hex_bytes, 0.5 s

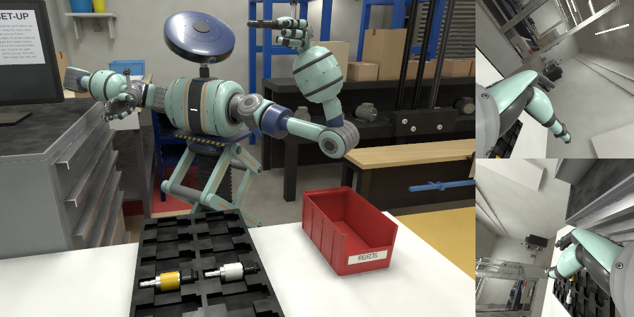R -335 188 967, 61 -9 -79, -73 33 -60, 61, tips 21 30 125, 21 106 124, 4 106 125, -9 27 92. L 67 -20 758, -82 -7 -57, -56 -9 82, 96, tips 15 12 123, 23 -106 124, 6 -106 125, -10 -40 66. Camera 558, 0 35 94, 100 1 0

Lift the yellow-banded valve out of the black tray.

8457ED87C8266C37715C98008008008008008008008008007FE8107938218137BF76575387D000800800800800800800800800800800800800
